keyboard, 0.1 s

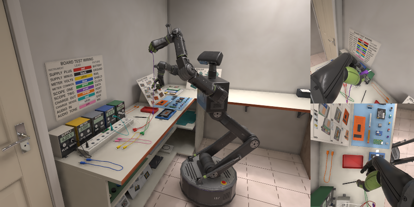R -23 437 1718, -66 68 -32, 53 72 44, 12, tips 15 28 124, 15 66 125, 6 43 74, -10 41 66, -21 39 59. L -31 91 1484, -46 65 60, 82 6 57, 1, tips 16 -35 124, 16 -58 126, 7 -44 64, -10 -43 57, -22 -41 52. Base. Camera 665, -1 32 95, 100 2 0

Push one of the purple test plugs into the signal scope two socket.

R> r2 x1 L> r1 x1
